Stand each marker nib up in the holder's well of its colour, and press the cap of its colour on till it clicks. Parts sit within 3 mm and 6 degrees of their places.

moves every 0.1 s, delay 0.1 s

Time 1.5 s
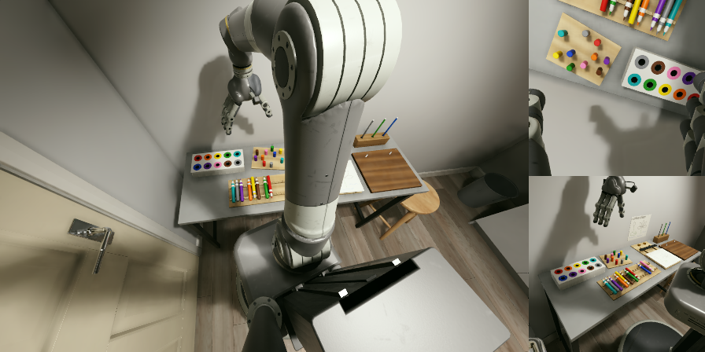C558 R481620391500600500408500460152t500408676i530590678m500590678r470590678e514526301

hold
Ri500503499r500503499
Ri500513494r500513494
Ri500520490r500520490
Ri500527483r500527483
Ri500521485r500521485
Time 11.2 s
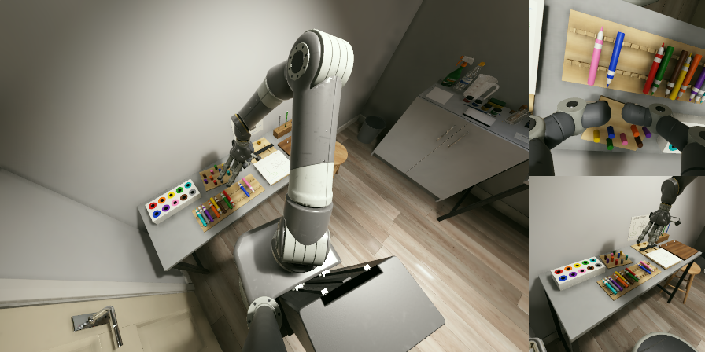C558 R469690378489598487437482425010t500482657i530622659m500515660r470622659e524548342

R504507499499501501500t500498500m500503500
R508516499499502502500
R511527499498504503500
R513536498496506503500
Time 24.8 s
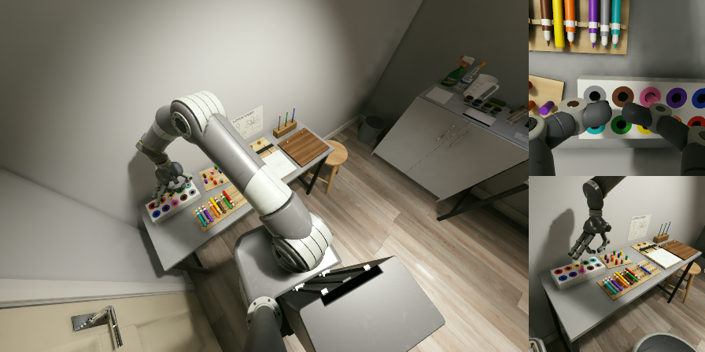C558 R397700357506598480421493439009t500483658i530625657m500515660r470623659e463571337

R550501519493499498500
R550500518492499498500
R549500518492499498500
R549501518493499499500
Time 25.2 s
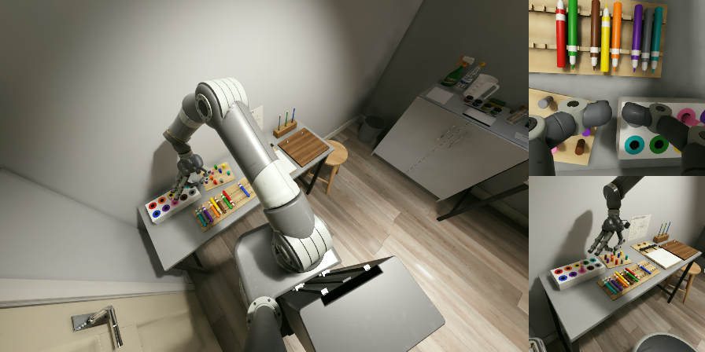C558 R419700365509595469422487439009t500483658i530624657m500515660r470623659e475569346

R549501518493499499500
R549501518493499498500e521501513
R548505518494499498500
R545512517494499498500
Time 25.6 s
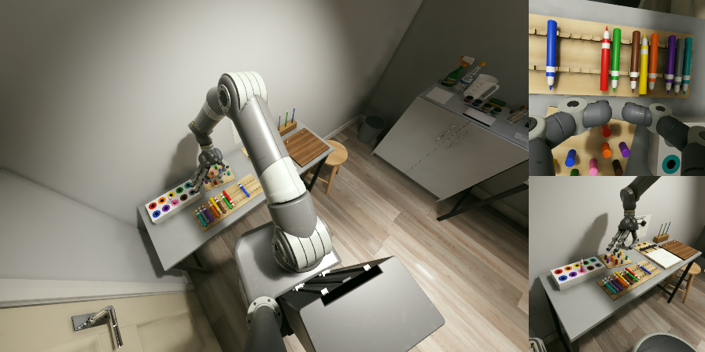C558 R441702372510591460423482439009t500483658i530624657m500515660r470623659e486570352

R542524515494499498500
R536533513495499498500
R529538510496499499500
R523536509497499499500
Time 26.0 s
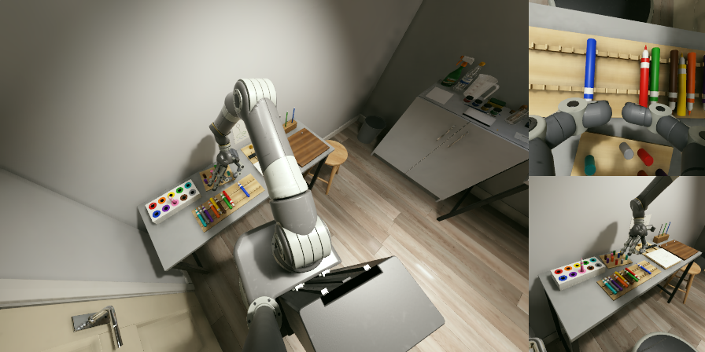C558 R457715378513587453423478440009t500483658i530624657m500515660r470623659e492581361

R517528506
R510519504499500500500
R505511502
R503506501
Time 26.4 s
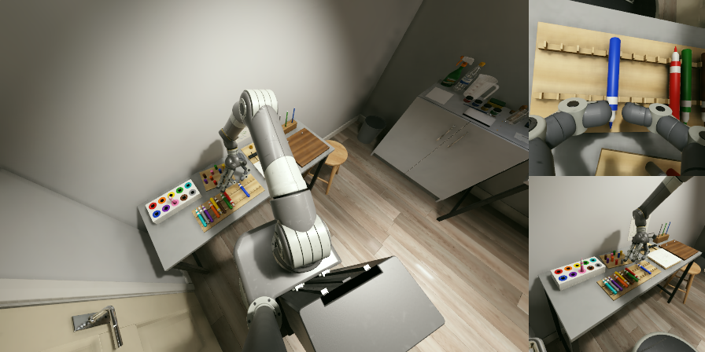C558 R463724380513586450423477440009t500483658i530624657m500515660r470623659e493589365

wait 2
R500500500
hold
R499501501
R495506504
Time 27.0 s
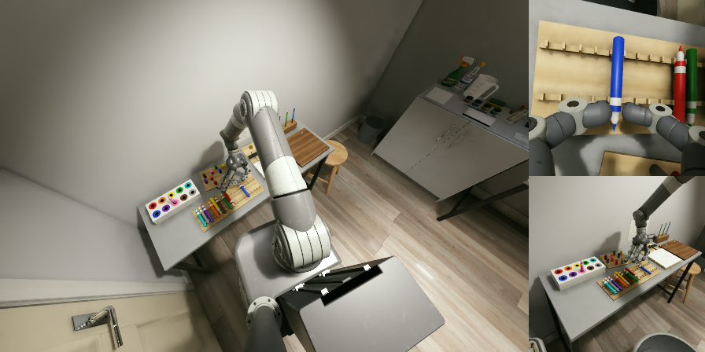C558 R463725380513586451423477440009t500483658i530624657m500515660r470623659e493590365

R490512507
R490516506
R493517503
R496515500
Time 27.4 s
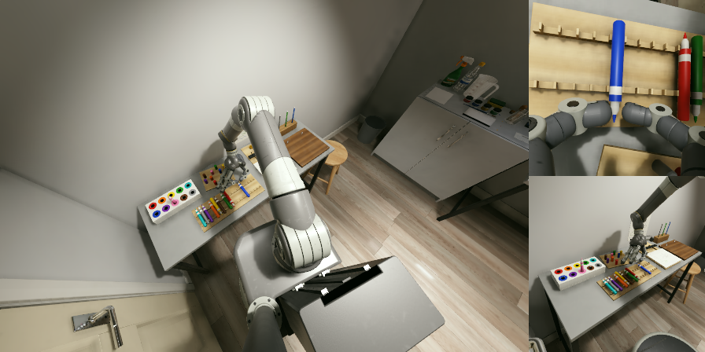C558 R460731382513586451423477440009t500483658i530624657m500515660r470623659e490597366

R498511499
R499506499
hold
hold
